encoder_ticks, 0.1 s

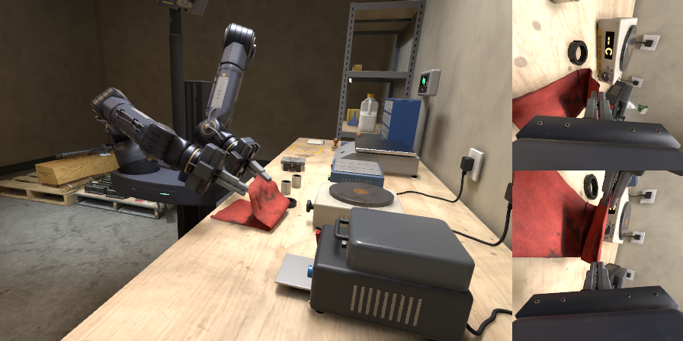R joints -40 84 24 37 23 41 5, 432 454 97, -17 87 -45, -25 41 88, 2. L joints -24 5 -46 144 -120 59 61, 306 475 87, 30 83 -48, 10 47 88, 3. Torso joints 497. Camera 1036 672 321, -92 -28 -27, -30 95 3
1587,3002,2321,2473,2307,2519,2110,2,1772,2109,1519,3686,688,2717,2745,3,497

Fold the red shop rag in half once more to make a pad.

1628,2973,2335,2570,2309,2483,2067,0,1761,2158,1542,3701,727,2719,2798,0,497
